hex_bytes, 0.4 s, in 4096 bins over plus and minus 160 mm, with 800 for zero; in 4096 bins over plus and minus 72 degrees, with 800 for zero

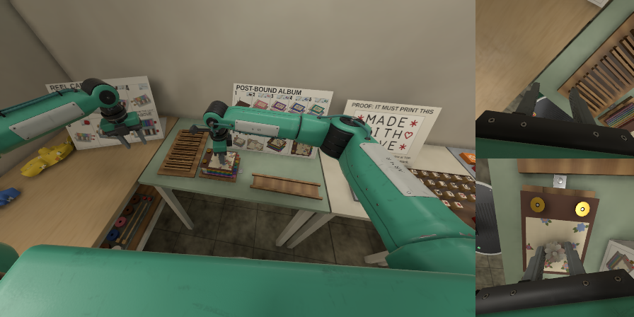R -66 510 430, 0 100 1, -9 -1 100, 33. L -405 448 450, 1 100 1, 91 -1 41, 49. Camera 1392, 0 77 64, 100 0 0

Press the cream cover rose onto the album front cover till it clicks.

7FC800841800800800C188008008008008008008CD
